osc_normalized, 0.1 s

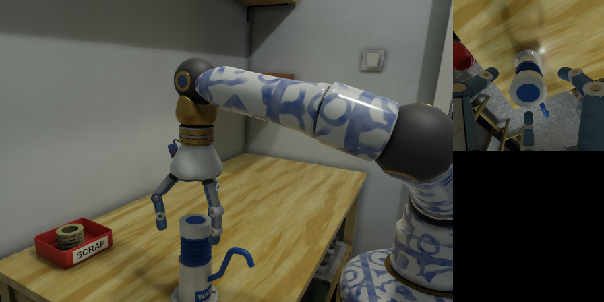R 508 192 157, 0 0 -100, -95 -32 0, 104, tips 0 -60 146, 52 30 147, -52 30 147. Base. Camera 320 719 428, 24 -94 -24, -97 -26 3

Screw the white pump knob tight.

[0.000, 0.000, 0.000, 0.000, 0.000, 0.000, -0.47, 0.000, 0.000, 0.000, 0.000, 0.000, 0.000, 0.000, 0.000, 0.000, 0.000, 0.000, 0.000]
